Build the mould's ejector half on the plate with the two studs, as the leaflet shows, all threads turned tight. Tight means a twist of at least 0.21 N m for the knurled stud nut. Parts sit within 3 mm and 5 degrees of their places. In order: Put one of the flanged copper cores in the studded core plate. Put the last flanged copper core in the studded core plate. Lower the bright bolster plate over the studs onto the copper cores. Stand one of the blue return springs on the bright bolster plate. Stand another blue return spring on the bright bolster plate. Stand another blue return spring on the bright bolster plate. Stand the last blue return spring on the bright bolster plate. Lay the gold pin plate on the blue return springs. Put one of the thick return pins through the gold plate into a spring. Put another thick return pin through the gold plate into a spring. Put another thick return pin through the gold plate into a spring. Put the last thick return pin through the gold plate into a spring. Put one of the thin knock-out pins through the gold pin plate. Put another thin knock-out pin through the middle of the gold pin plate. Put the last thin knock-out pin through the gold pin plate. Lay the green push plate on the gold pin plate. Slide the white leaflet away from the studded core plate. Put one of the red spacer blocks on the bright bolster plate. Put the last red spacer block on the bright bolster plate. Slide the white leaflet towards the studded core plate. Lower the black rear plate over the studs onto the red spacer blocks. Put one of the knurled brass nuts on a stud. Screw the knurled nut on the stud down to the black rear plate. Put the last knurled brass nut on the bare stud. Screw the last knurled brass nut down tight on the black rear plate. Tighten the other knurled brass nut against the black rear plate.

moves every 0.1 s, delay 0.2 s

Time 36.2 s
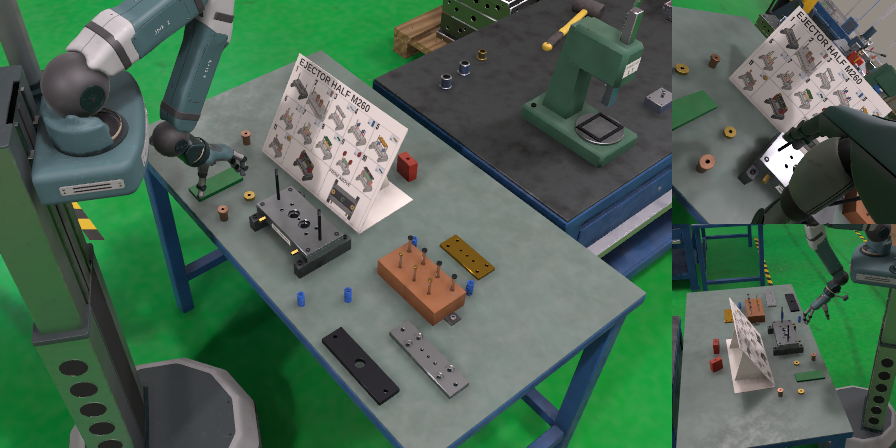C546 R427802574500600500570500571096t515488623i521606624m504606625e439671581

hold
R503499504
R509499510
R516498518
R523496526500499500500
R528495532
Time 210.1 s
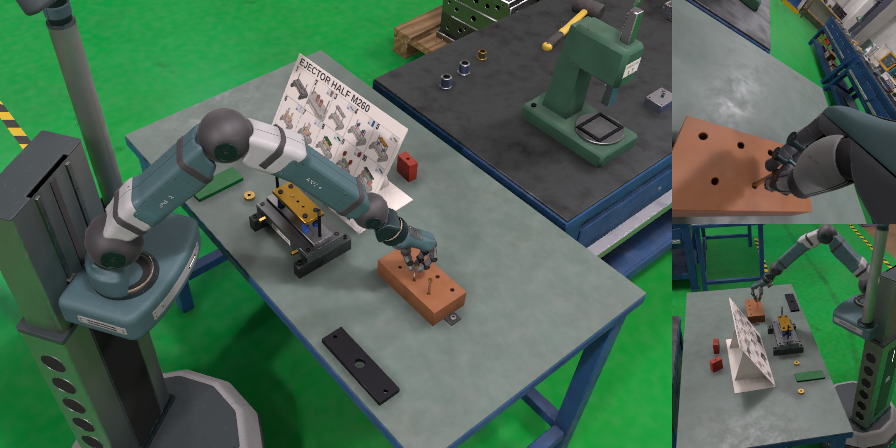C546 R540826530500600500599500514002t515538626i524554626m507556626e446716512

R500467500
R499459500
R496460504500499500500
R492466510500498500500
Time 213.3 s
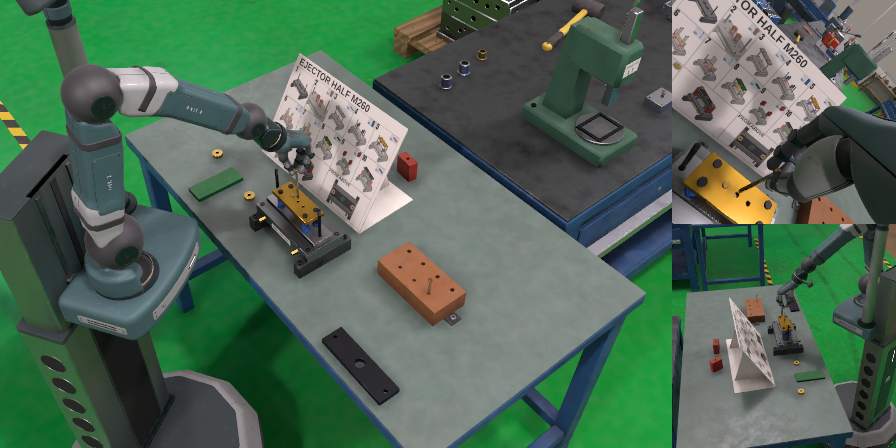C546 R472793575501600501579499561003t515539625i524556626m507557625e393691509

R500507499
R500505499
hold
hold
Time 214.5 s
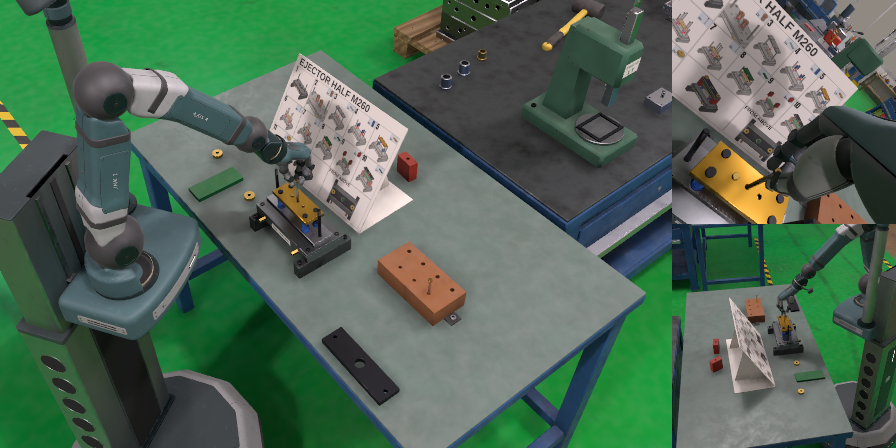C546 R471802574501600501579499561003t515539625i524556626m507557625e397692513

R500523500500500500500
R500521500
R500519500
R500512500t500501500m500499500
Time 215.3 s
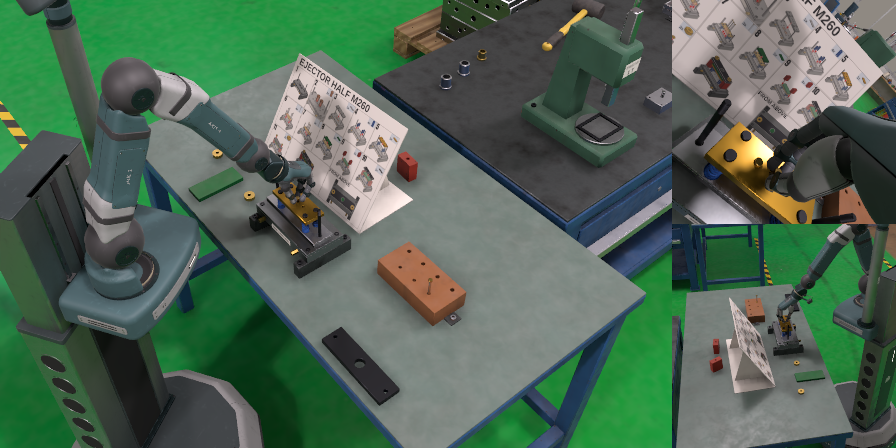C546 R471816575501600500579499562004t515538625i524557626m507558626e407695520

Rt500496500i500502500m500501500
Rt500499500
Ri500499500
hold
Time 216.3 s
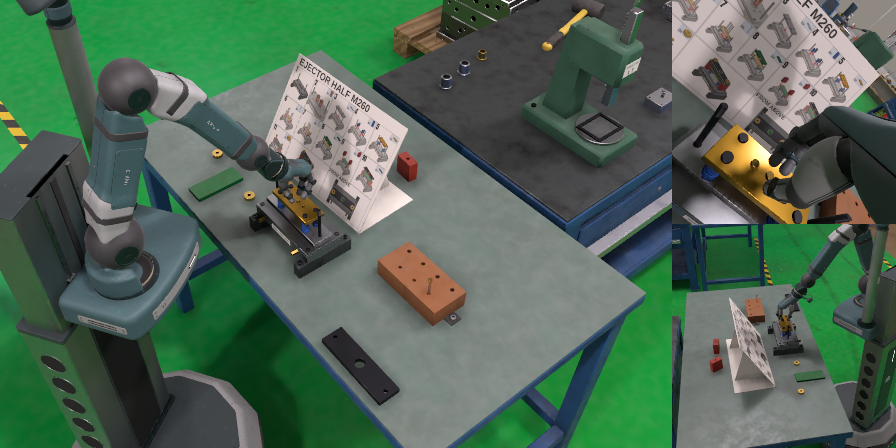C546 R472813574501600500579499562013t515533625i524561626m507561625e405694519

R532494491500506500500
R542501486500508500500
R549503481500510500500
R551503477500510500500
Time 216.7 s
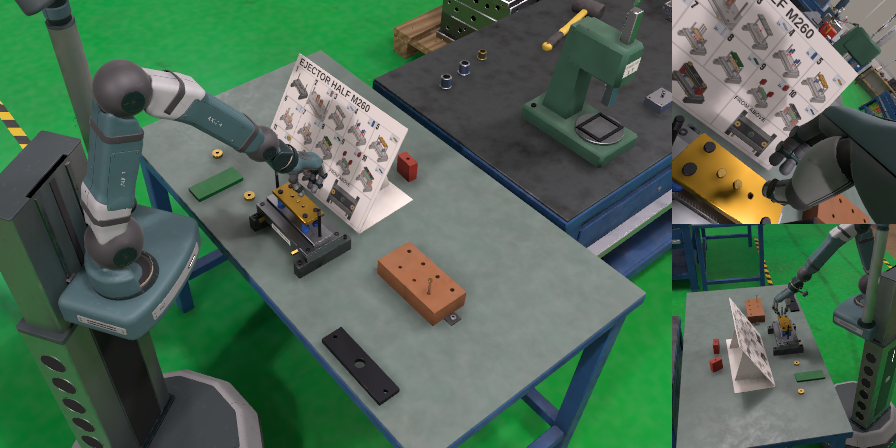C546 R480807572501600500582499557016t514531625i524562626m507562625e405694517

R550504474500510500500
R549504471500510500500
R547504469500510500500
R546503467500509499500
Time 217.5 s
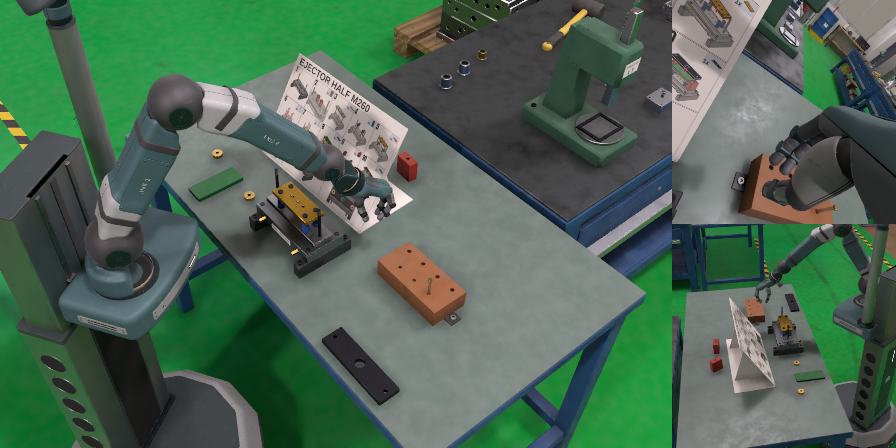C546 R519810552500600500595500532017t514531625i524563626m507562625e427703517

R538503458500509499500
R536503458500508499500
R532503459500508499500
R526506464500507500500
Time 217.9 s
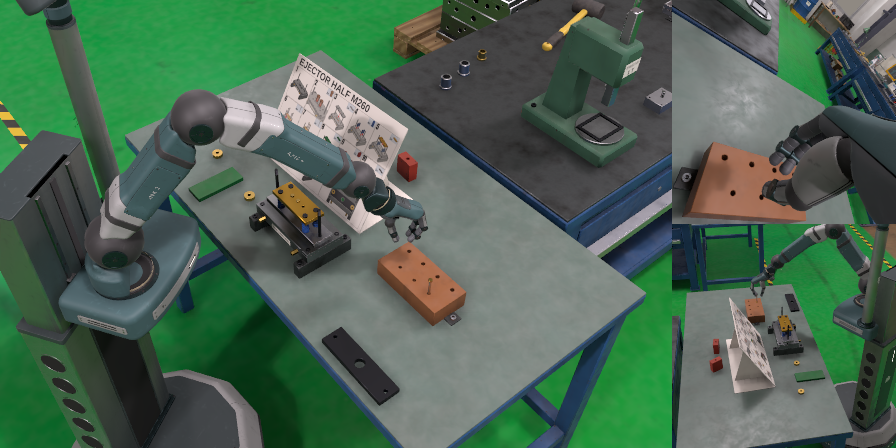C546 R535811537500600500598500519017t514531625i524563626m507562625e437708513

R520510471500505500500
R512515482500503500500
R506517490
R502512495
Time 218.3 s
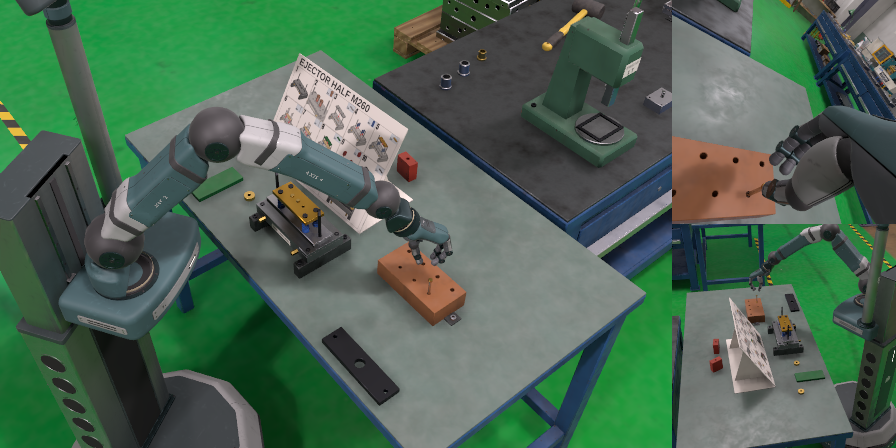C546 R546814523499600500600501509017t514531625i524563626m507562625e444714509

R500505498500500499500
hold
hold
R500506500
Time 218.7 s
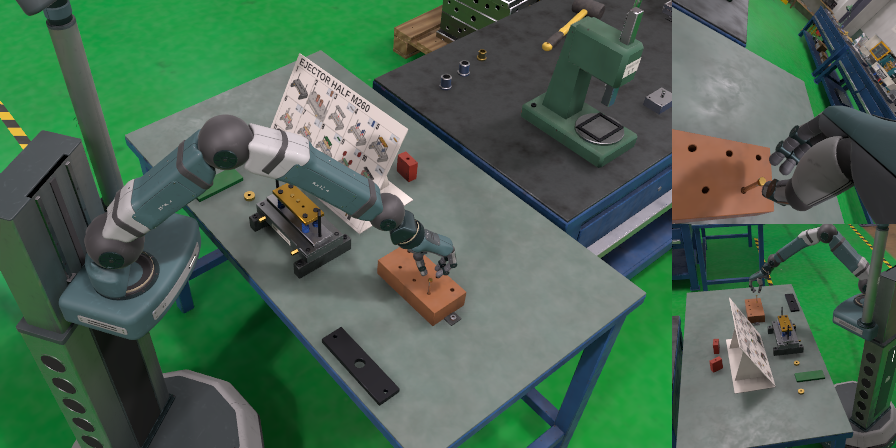C546 R548819520500600500600500508017t514531625i524563626m507562625e447717508

R500513500
R500518501
R500518501
R500512500
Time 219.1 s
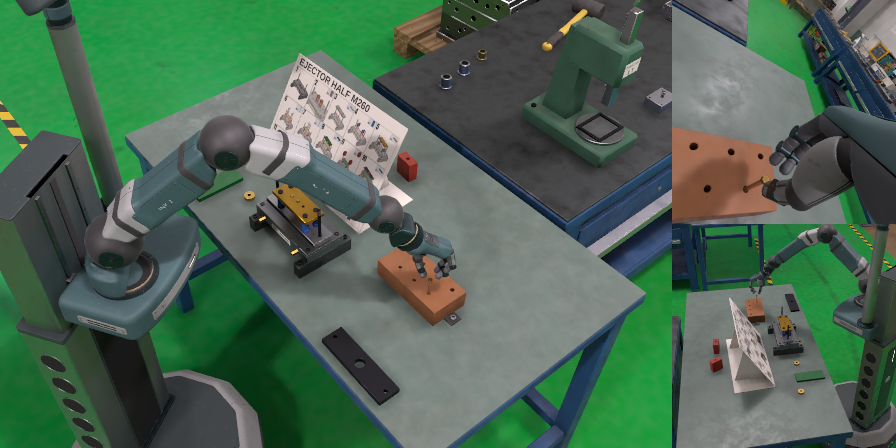C546 R548821520500600500600500508017t514531625i524563626m507562625e448718508

hold
hold
Rt501507500i500494500m500495500
hold
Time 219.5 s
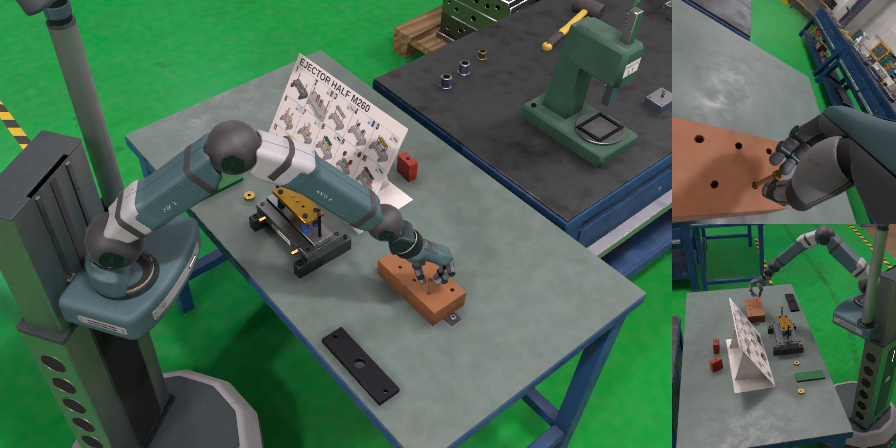C546 R548827520500600500600500508017t514531625i524563626m507562625e450720509

Rt500507500i500494500m500494500
Rt500507500i500494500m500494500
R500498500i500494500m500494500
R500491500t500505498i499498499m500499499
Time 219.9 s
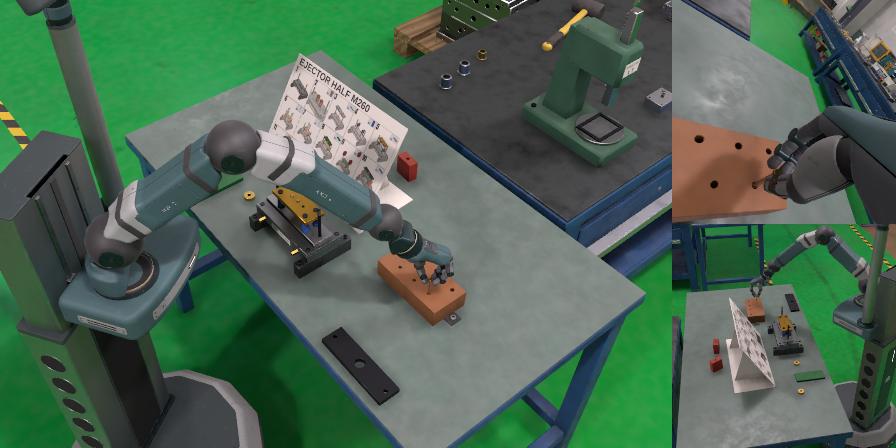C546 R548826520500600500600500508005t515537625i524557626m507557626e450720509

R500481500
R500467500
R499458501i500499499
R495459505500499500500
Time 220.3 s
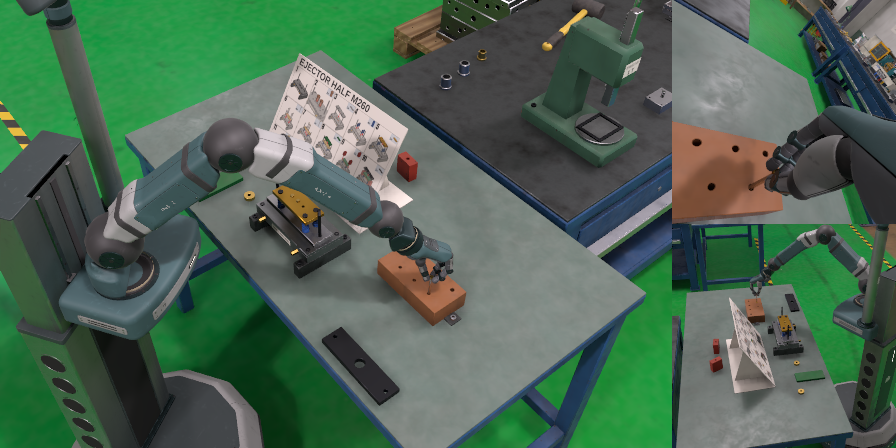C546 R548823520500600500600500508002t515539625i524555626m507556626e448718508

R491466511500498500500
R484476520500496501500
R478484528500494500500
R471487535500493500500
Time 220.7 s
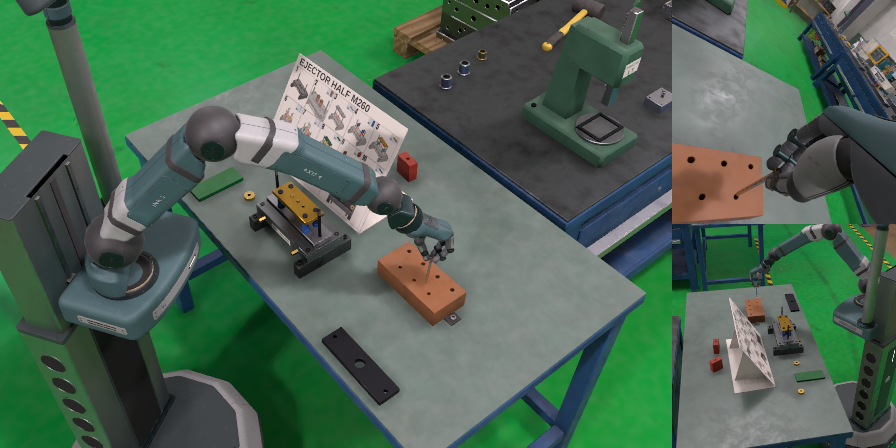C546 R546807522501600500600499509002t515539625i524556626m507557626e441711509

R466487538500492500500
R462486540500491500500
R460486539500491500500
R458486538500491501500
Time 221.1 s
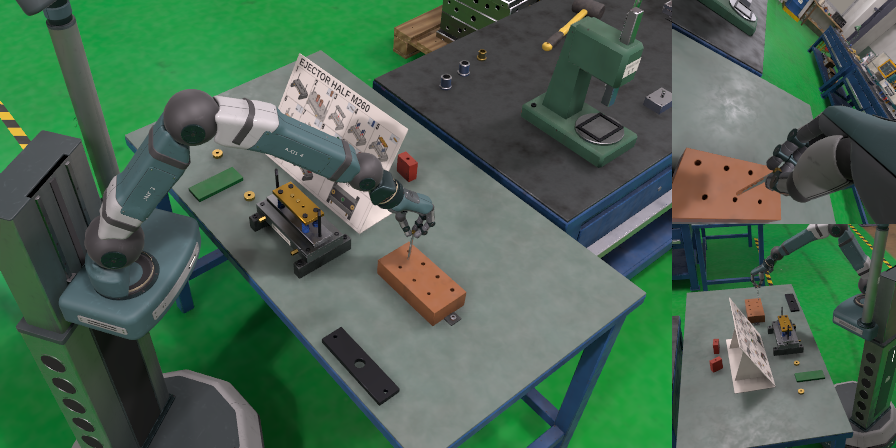C546 R535801535501600500598499519002t515539625i524556626m507557626e432705512

R456486536500491501500
R455486535501491500500
R453485533501491500500
R452485530500491501500
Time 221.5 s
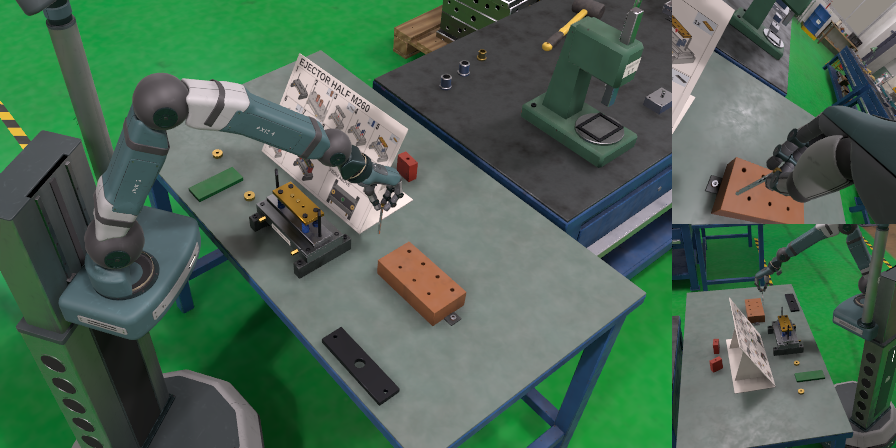C546 R518795550501600500595499531002t515539625i524556626m507557626e419698514

R452485528500491501500
R450485526500490501500
R449485524500490500500
R453486519500491500500
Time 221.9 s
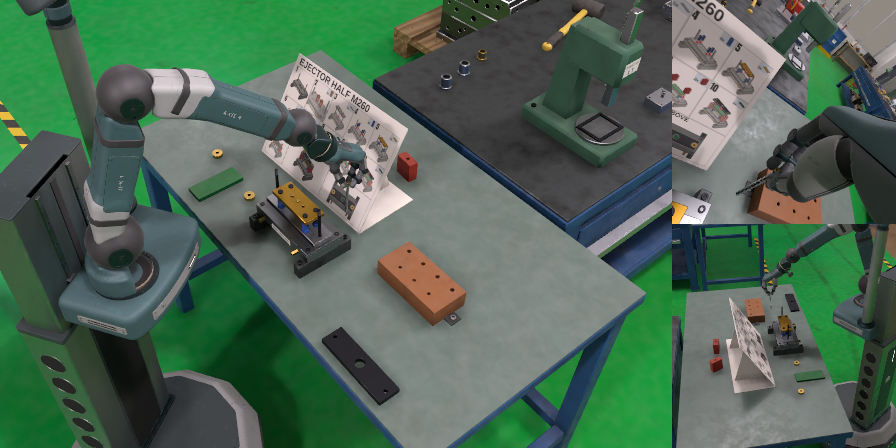C546 R499789562501600500590499543002t515539625i524556626m507557626e405693513

R460491515501493501500
R470504511500495501500
R480517508500496501500
R490523505
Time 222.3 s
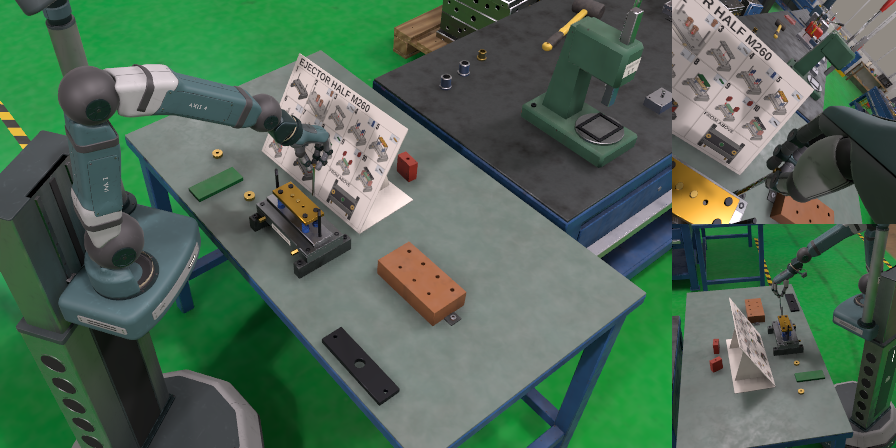C546 R480784569502600501584498554002t515539625i524556626m507557626e391691507

R496522502
R499513501
hold
R500500500
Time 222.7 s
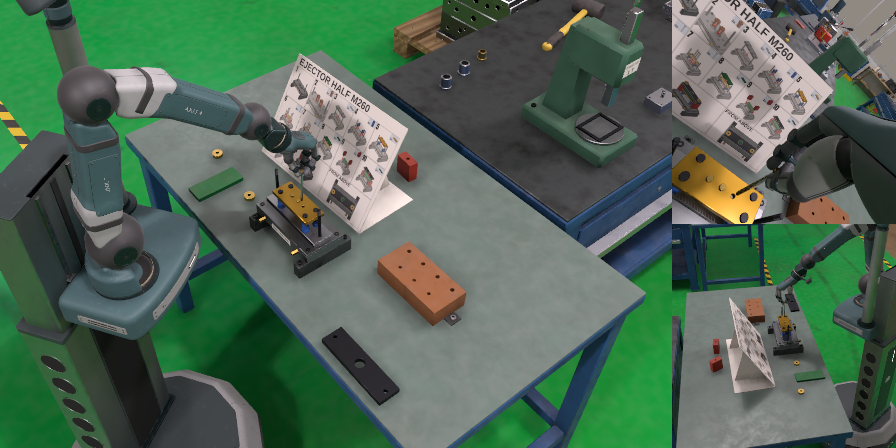C546 R475791571501600501582499557002t515539625i524556626m507557626e392691508

R500500500
hold
hold
hold
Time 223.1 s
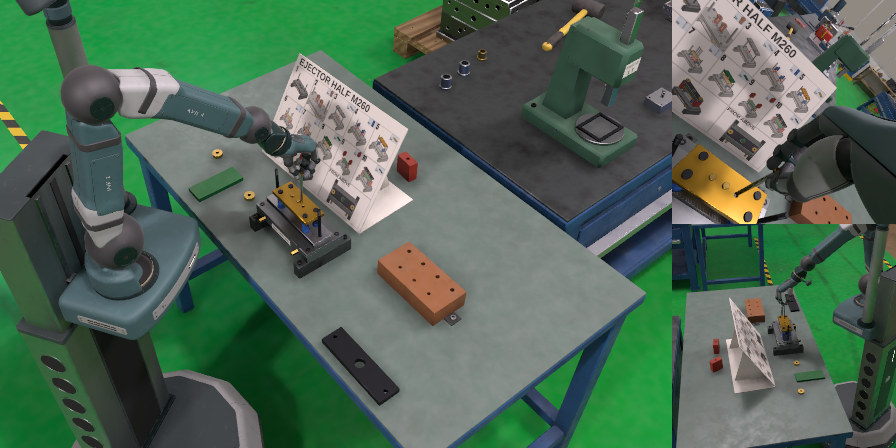C546 R475793571501600501582499557002t515539625i524556626m507557626e393691509

R502503499
R504506499500501500500
R503508499
R501507500
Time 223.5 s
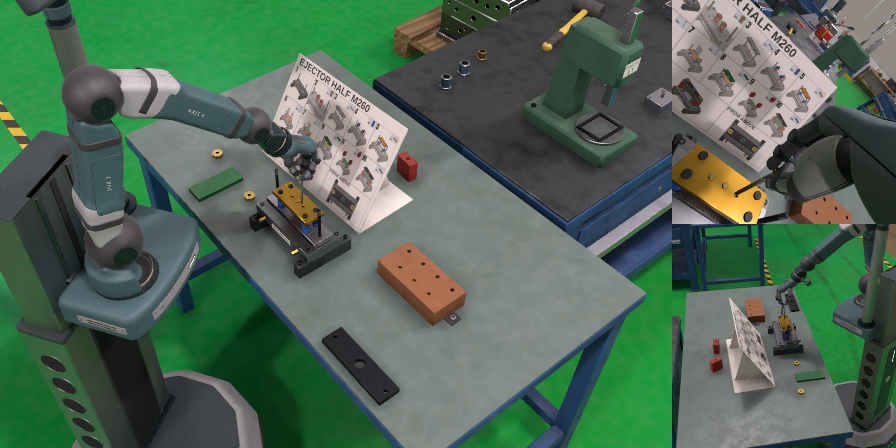C546 R475794571501600501582499557002t515539625i524556626m507557626e394691509

R500505499
hold
hold
R500499500
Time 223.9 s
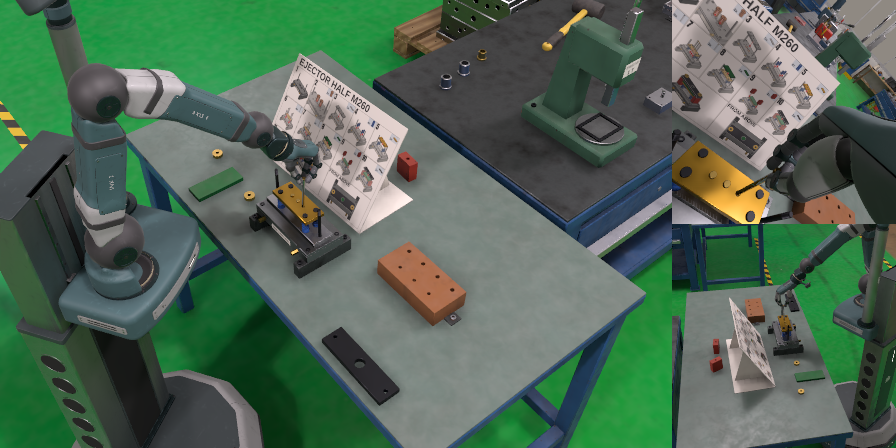C546 R476796570501600501582499557002t515539625i524556626m507557626e396691510

hold
hold
R499505500500499498500
R497510499501499497500
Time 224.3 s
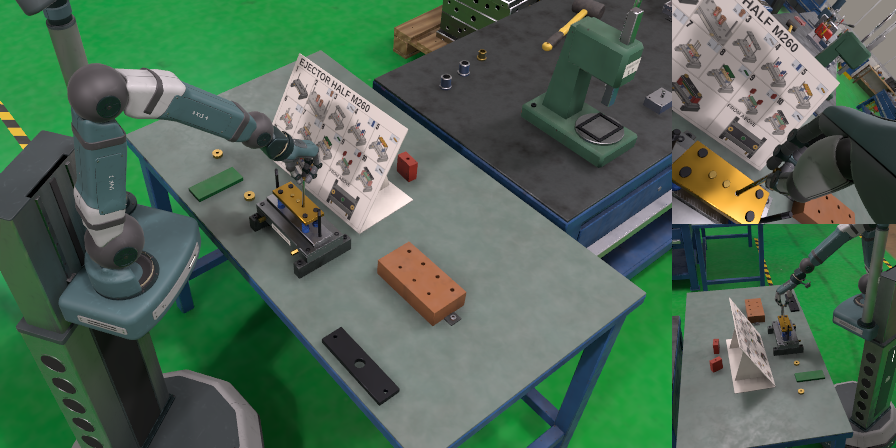C546 R476796571501600501582499557002t515539625i524556626m507557626e396691510

R496513499501499497500
R497514499501499497500
R497518499
R498521499500499498500
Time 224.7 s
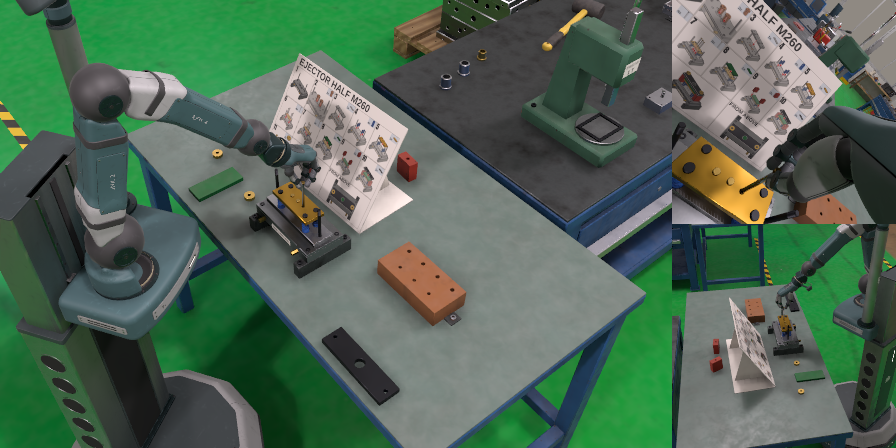C546 R475800570505600502581495558002t515539625i524556626m507557626e396691511

R499523500
R499524500
R499523500500500500500
R500519500t501502499
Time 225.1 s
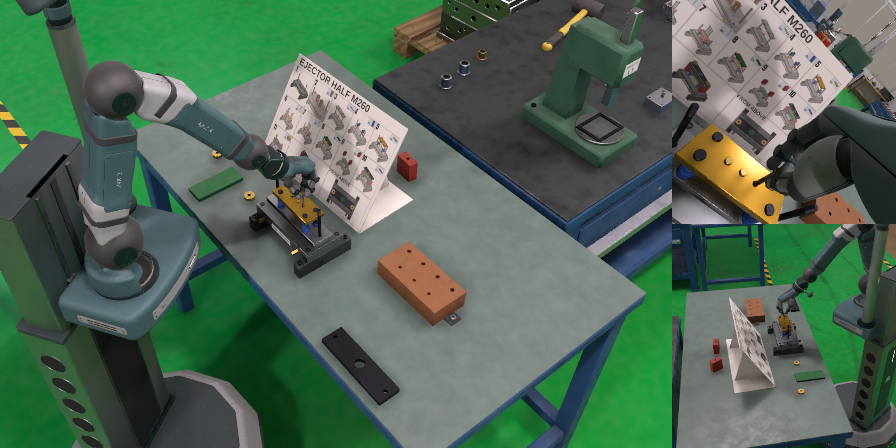C546 R475809570507600502580493559002t515539625i524556626m507557626e401693514

R500511500t500501500i500499500m500499500
Rt500499500i500501500m500501500
Rt500497500i500503500m500504500
R500500500t500495500i500506500m500506500
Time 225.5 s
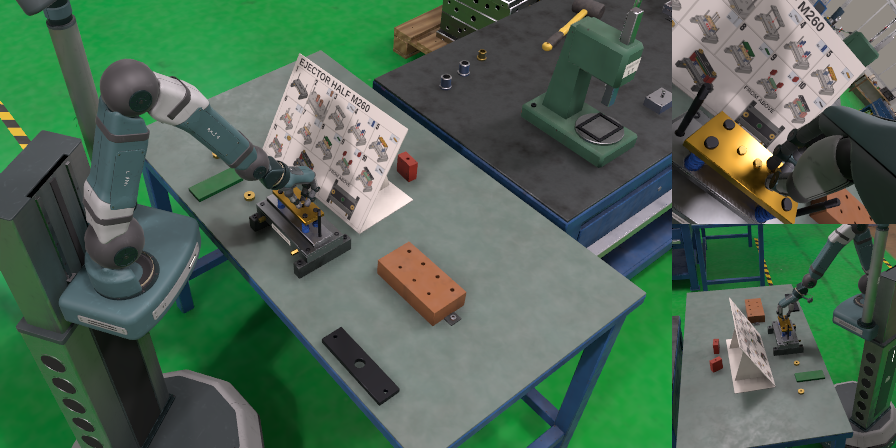C546 R475815570507600502580493559003t515538625i524556626m507557626e407694518

Rt500495500
Ri500502500m500501500
hold
hold
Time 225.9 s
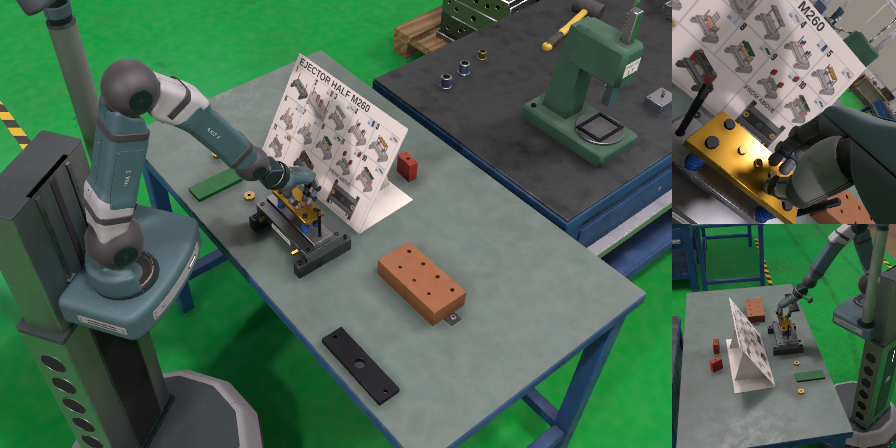C546 R475815570507600503580493559013t515534625i524562626m507562626e407694518

hold
R500494500
R499487500
R496481504500499500500
R492480510501497499500t500495500i499505500m500505500
R486489519501494498500t500483500i499517500m500516500
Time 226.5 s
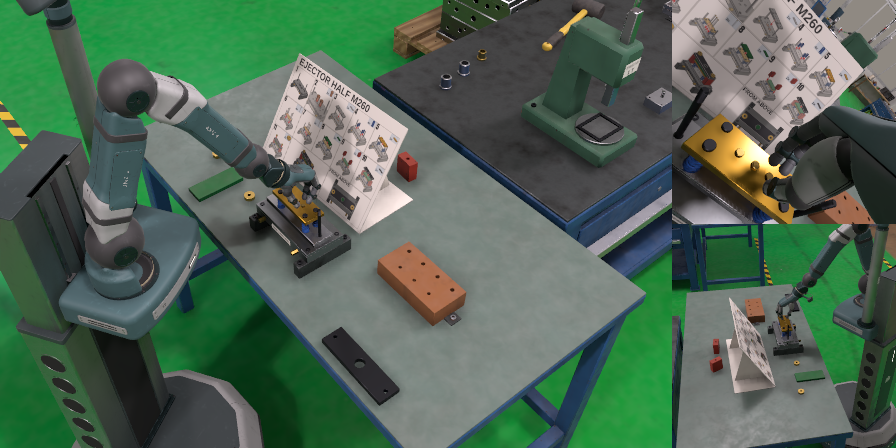C546 R475813570507600503580493559013t515533625i524561626m507561626e405694517

R480501526502492498500t500473500i500526500m500525500
R473510533502490498500i500522500m500522500
R467513537503488497500
R462514538504487497500
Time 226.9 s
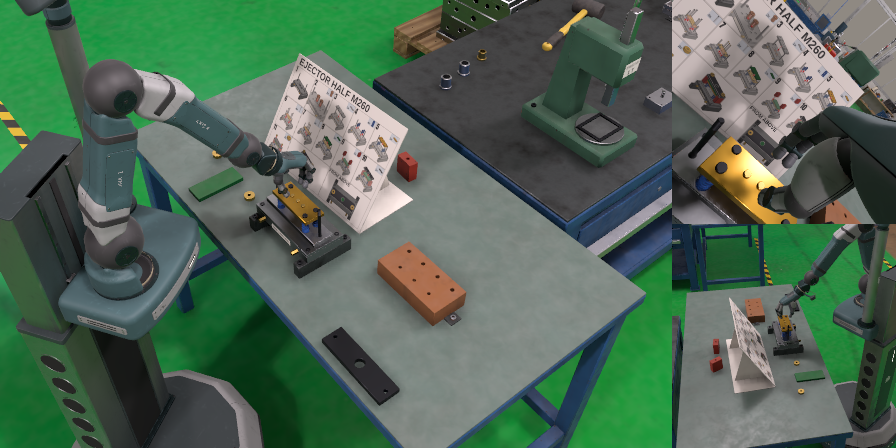C546 R470809577508600505576491565045t515518625i524577626m507577626e401693516

R459514537504487497500
R458514535504487498500t500499500
R456514533504487498500
R454515531504487498500
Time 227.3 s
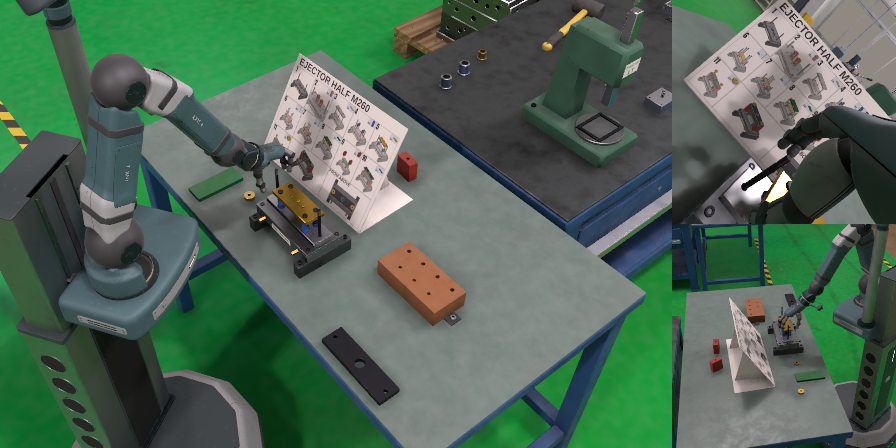C546 R456814592511599511562485577070t515505625i524589626m507589626e402694523

R453515529505487498500
R452514527505487499500
R451514525505487499500
R451514522504487499500
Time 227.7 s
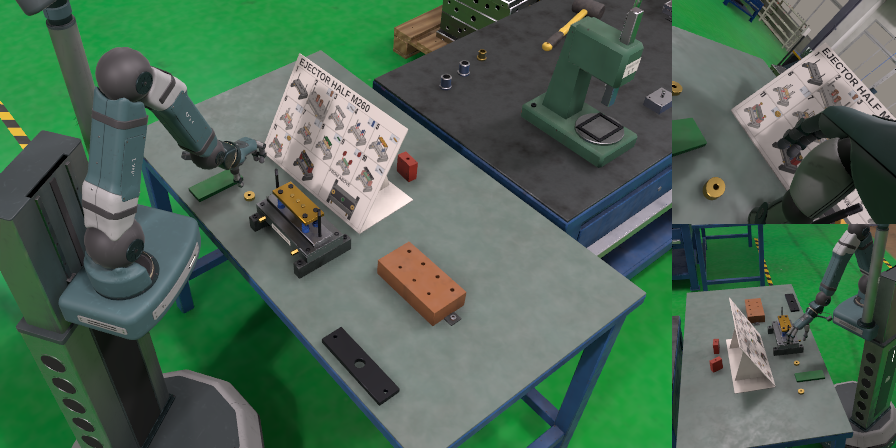C546 R438820604512598518547478586070t515504625i524589626m507590626e402697532

R452516519504488500500
R460521514504490500500
R469527510503493500500
R481528506502496500500
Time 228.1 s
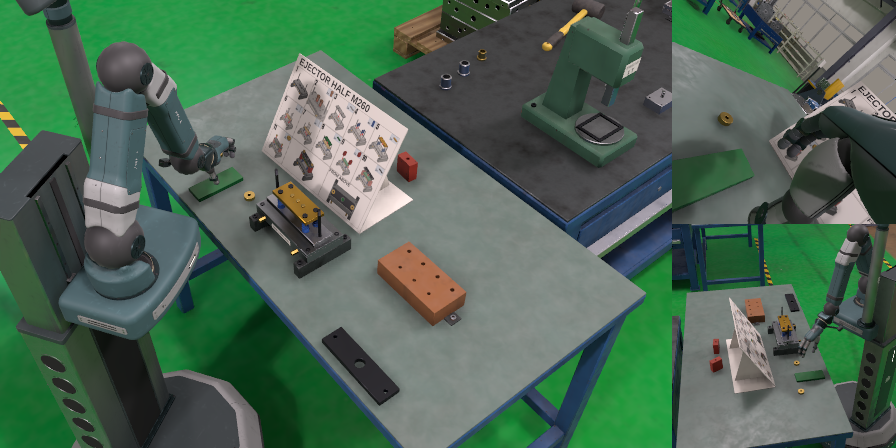C546 R420826613510596525531473591070t515504625i524589626m507590626e399701542

R490524503501498501500
R496514500
hold
hold
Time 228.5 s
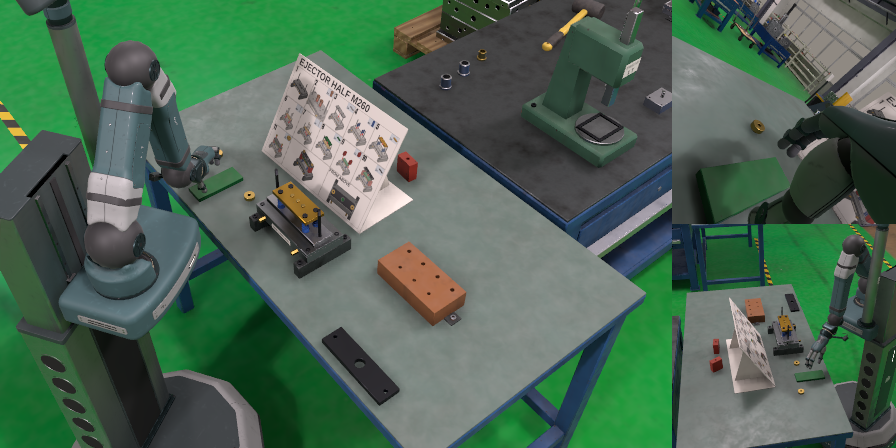C546 R411836616508595529524470592070t515504625i524589626m507590626e399709554

R500500500
R500501500
R500506500
R500512499
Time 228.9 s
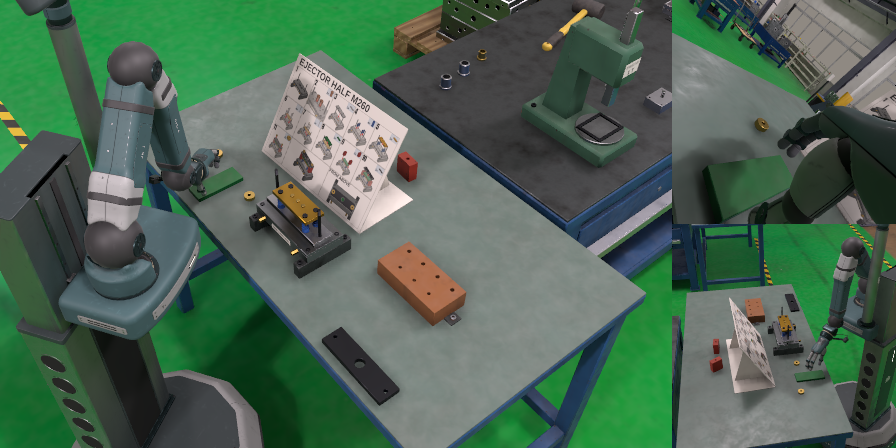C546 R411838616507595529524470592070t515504625i524589626m507590626e399710556

R500516499
R500517500
R497512504500499500500
R494506508500498500500
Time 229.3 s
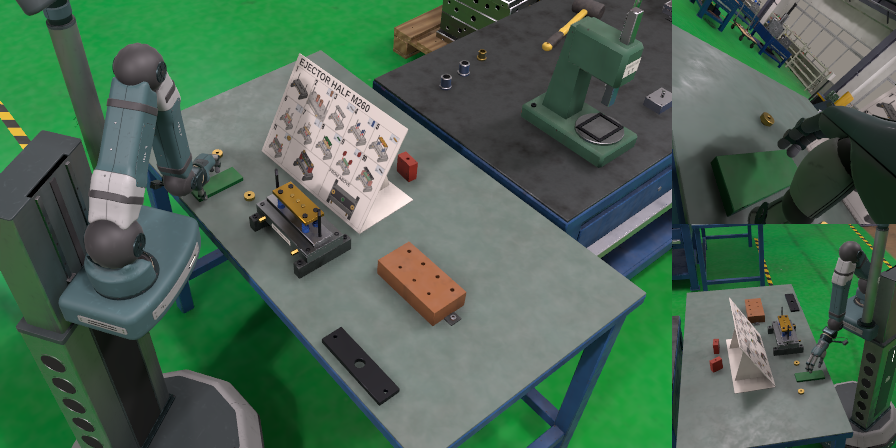C546 R411843616507595529524470592070t515504625i524589626m507590626e400713559

R489502510500497500500
R486500512500496500500
R484499514500495500500t502501500
R485500515500496500500
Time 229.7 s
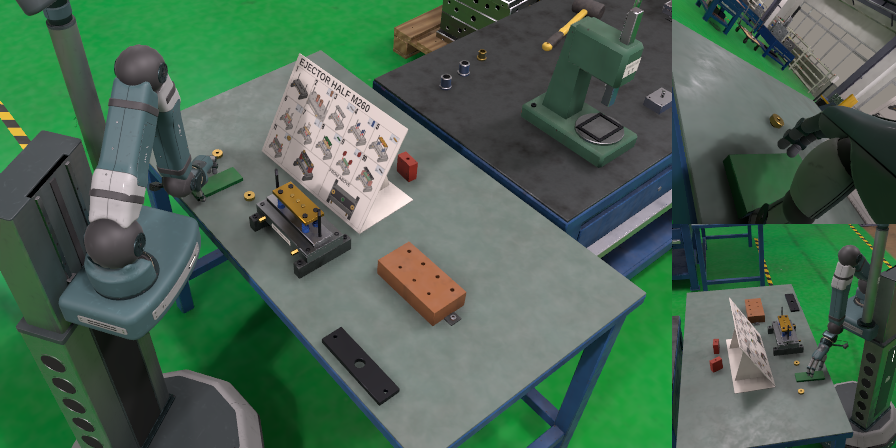C546 R408845619506595529521470593071t513504625i524589626m507590626e399716563

R486500516501496500500
R487500517501496500500t503502500
R488500518500497500500
R490500519500497500500
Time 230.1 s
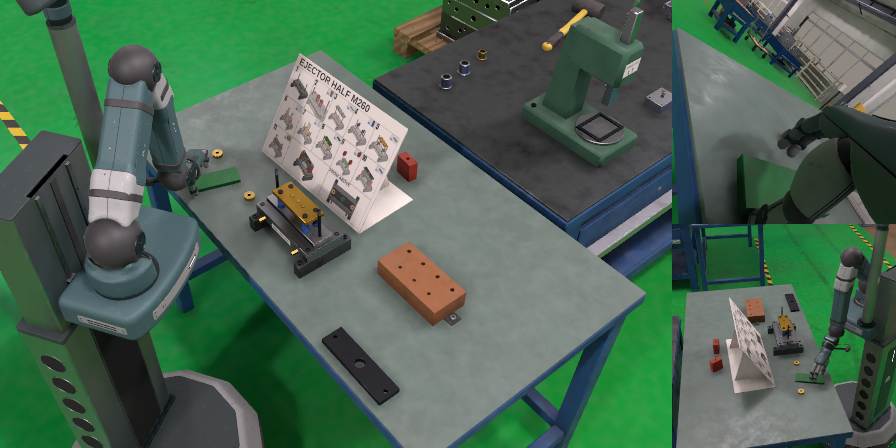C546 R402845625505595530515470594072t514503624i524589626m507590626e396717564

R491499519
R492499520500498500500t502503500
R494500520
R496499519501499500500
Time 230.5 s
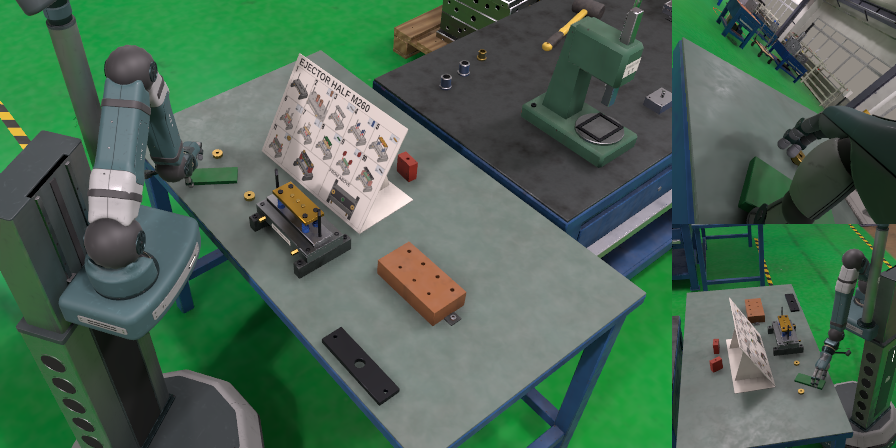C546 R398845633504595530511470595072t515503624i524589626m507590626e393718566

R497498509t500503500
R497495498
R498490494500500500500
R500485497499500500500t499500500
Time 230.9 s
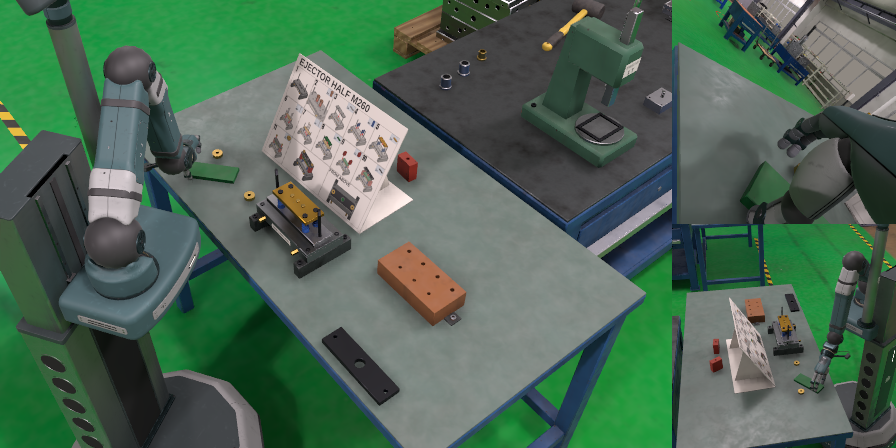C546 R396845639503595530510470595070t517505624i524589626m507590626e392720568

R505482499497501500500t499499500
R511481499494502501500t499498500
R519487498490504501500
R526494497487506502500
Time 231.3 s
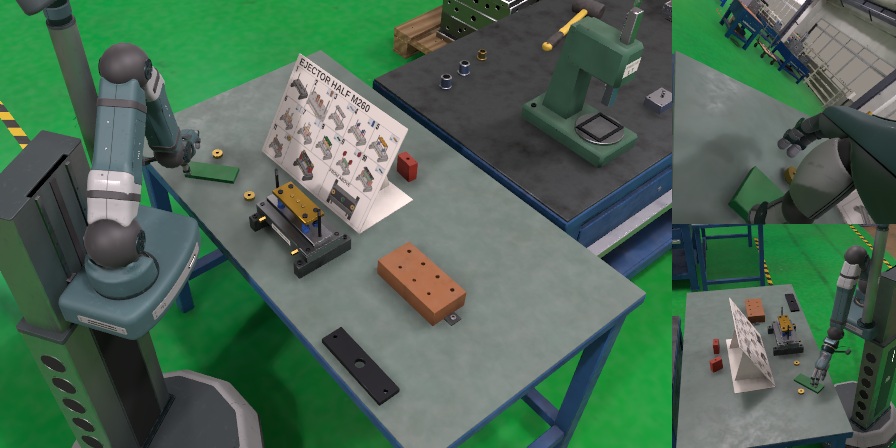C546 R397839637503596527511472595069t516506624i524589626m507590626e392715563

R528501497486506502500
R526505496486506502500
R519510496490504502500
R512514497494502501500
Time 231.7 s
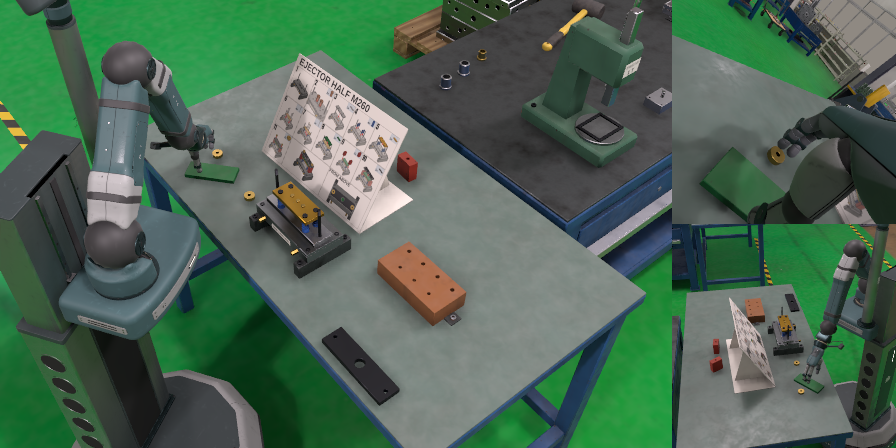C546 R407837636502600510518490598070t516504624i524589626m507590626e395711558

R505511499
hold
hold
hold
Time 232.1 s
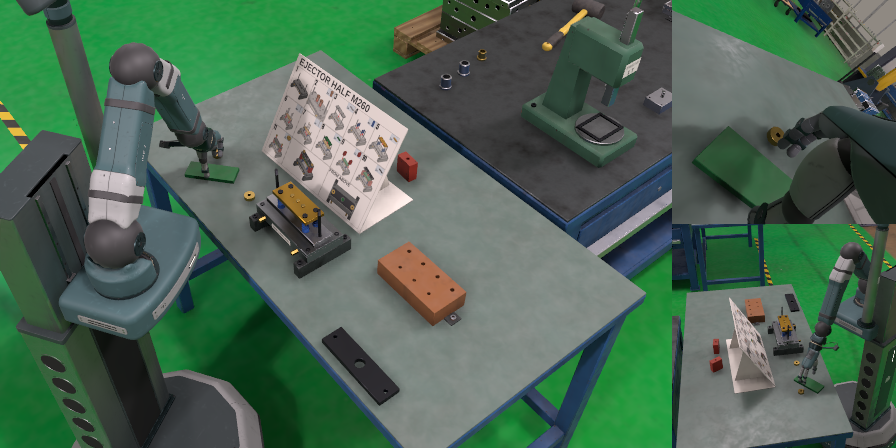C546 R411841635501600502521498598070t516504624i524589626m507590626e398713560

R498507501
R495513502500499500500
R495518501
R498517500500499500500
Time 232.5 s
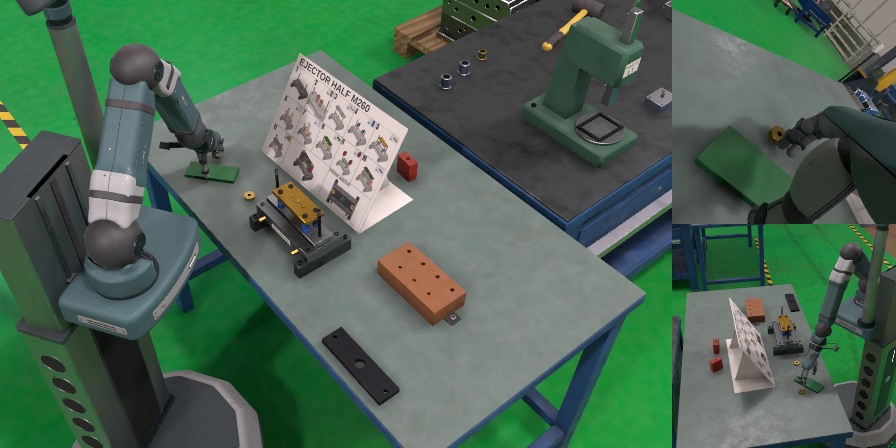C546 R410843635500600502521498598070t516504624i524589626m507590626e398714561

R499511500
R500504500
hold
Rt500507500i500496499m499494499
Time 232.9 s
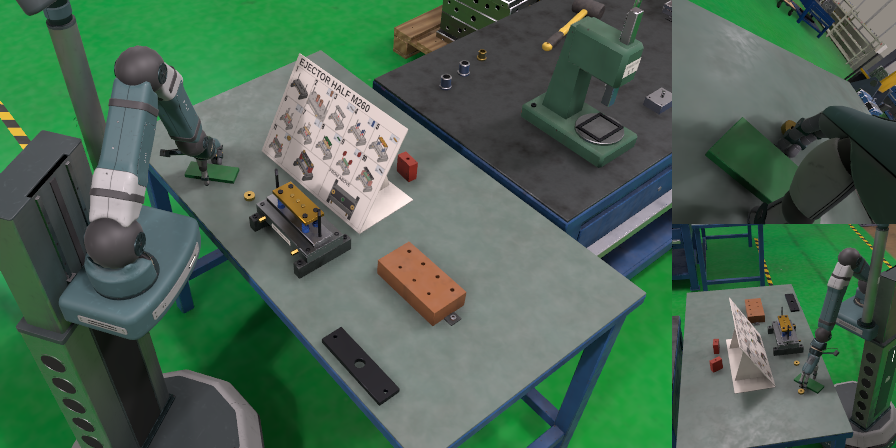C546 R409849635501600502520498598070t515504624i524589626m507590626e398718565

Rt500513500i500490499m499488499
Rt500513500i500489500m500488500
Rt500512500i500487500m500488500
Rt500503500i500498500m500498499
Rt501516498i499494499m500494498
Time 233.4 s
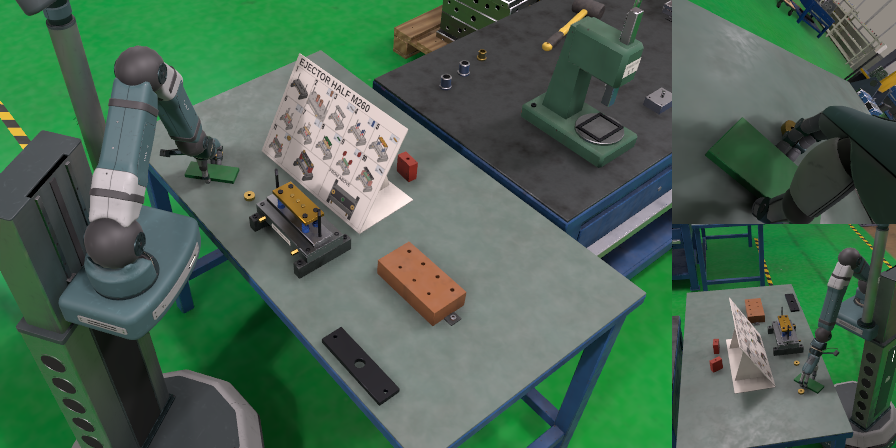C546 R409849635501600502520498598053t515513624i524581625m506581625e398718565

Rt502529494i499489498m500489496
Rt502531493i499486498m500486496
Rt502532492i499483498m499483496
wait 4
R500493500
R500483500
R501469500
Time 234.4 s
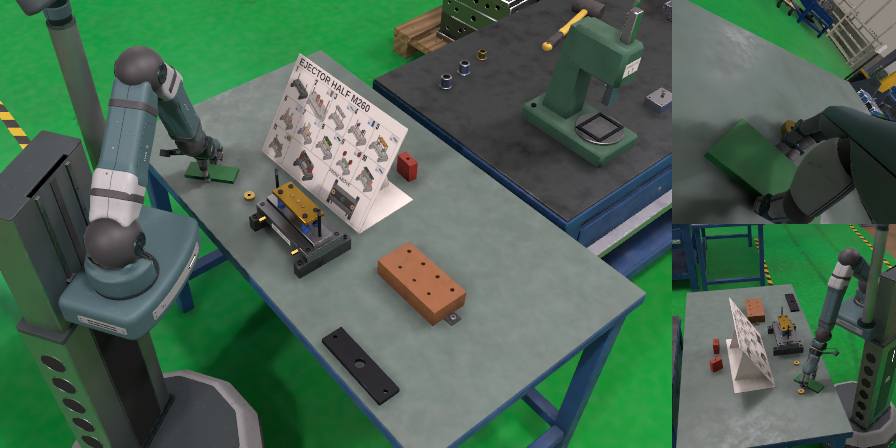C546 R409849635501600502520498598050t515515624i524579626m506580625e398718565

R503456498
R509449496500502500500
R514448494500503500500
R521451490500505500500
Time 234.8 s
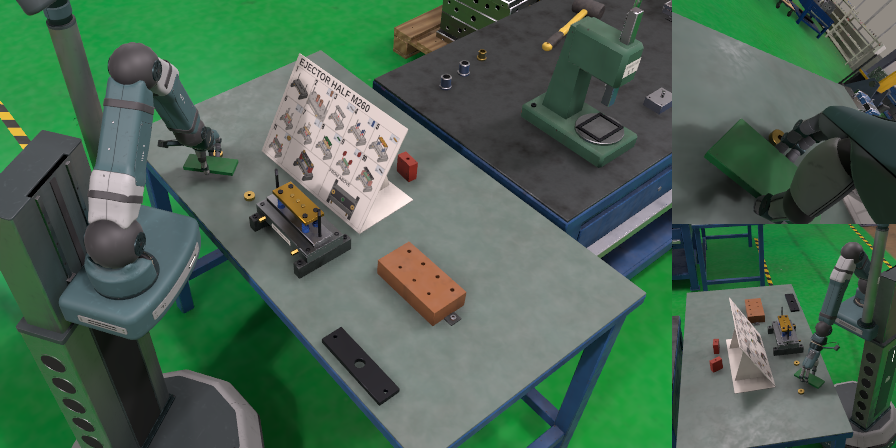C546 R410838635501600502520498598050t515515624i524579626m506580625e397712558

R526455487500506500500
R531460483500508500500
R535465479500509500500
R539471476500510500500
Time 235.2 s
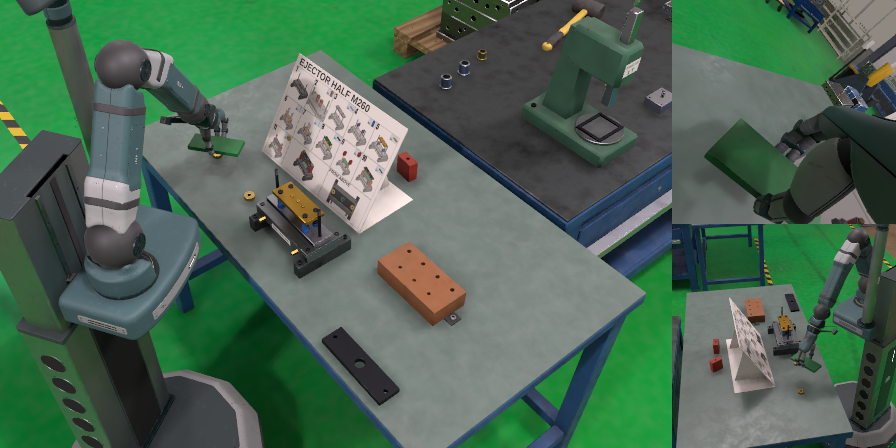C546 R417819631501600502527498596050t515515624i524579626m506580625e397702544

R541476473500510500500
R541479471500511500500
R540480469500511500500
R539480466500511500500
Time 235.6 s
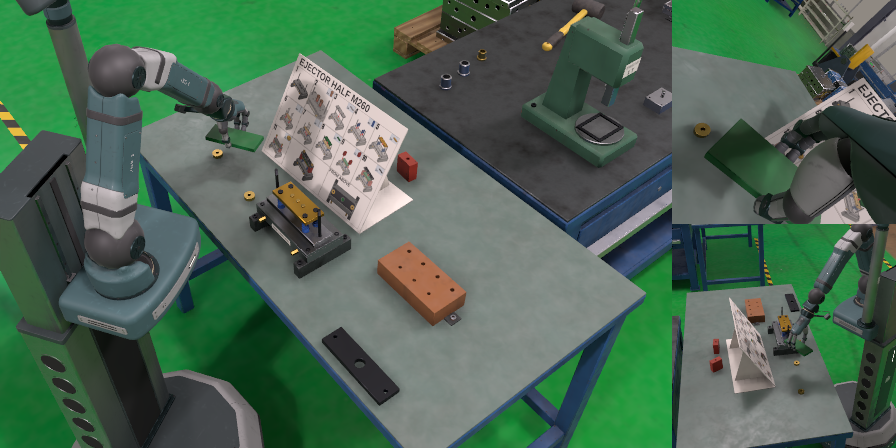C546 R432807622501600502540498592050t515515624i524579626m506580625e398696532

R538480465500511500500
R537481463500511500500
R536481462500512500500t503532492
R534481460499512500500
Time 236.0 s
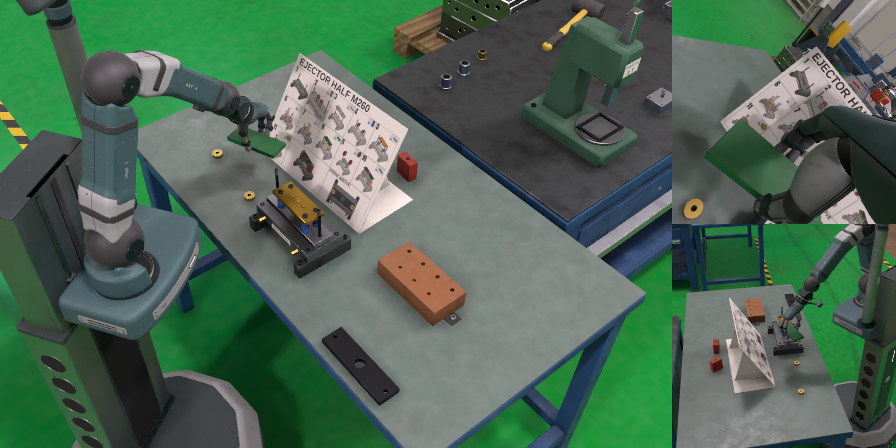C546 R447799609501600502554498584050t515515624i524579626m506580625e398693523

R532481458499512500500
R530487456500512500500
R528496455500512499500
R524514460500511499500
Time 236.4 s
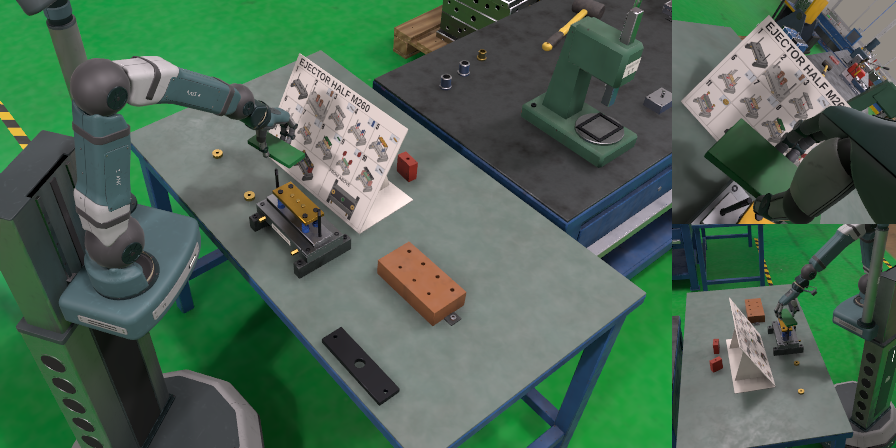C546 R461792594500600502567499574050t516515624i524579626m506580625e395692514

R519530467499509500500
R512540478499506500500
R507541488
R503533494
